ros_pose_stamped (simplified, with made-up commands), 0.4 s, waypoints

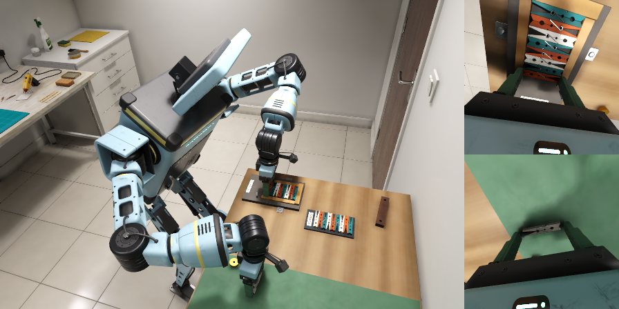R 569 -299 18, -1 0 -100, 19 -98 -1, 86. L 427 52 31, 0 0 -100, 25 -97 0, 72. Base. Camera 858 -768 913, -46 64 -62, 84 54 -6
right_pose: {position: {x: 0.5685, y: -0.2992, z: 0.0183}, orientation: {x: -0.995, y: -0.097, z: 0.002, w: 0.002}}
right_gripper: {position: 0.0862}
left_pose: {position: {x: 0.4271, y: 0.0518, z: 0.0307}, orientation: {x: -0.992, y: -0.128, z: 0.001, w: 0.001}}
left_gripper: {position: 0.0723}
base: {forward: 0.0000, left: 0.0000, turn_left: 0.000}

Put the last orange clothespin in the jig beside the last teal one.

right_pose: {position: {x: 0.5692, y: -0.2996, z: 0.0181}, orientation: {x: -0.995, y: -0.097, z: 0.003, w: 0.003}}
right_gripper: {position: 0.0683}
left_pose: {position: {x: 0.4271, y: 0.0518, z: 0.0277}, orientation: {x: -0.992, y: -0.128, z: 0.001, w: 0.001}}
left_gripper: {position: 0.0873}
base: {forward: 0.0001, left: -0.0001, turn_left: 0.000}
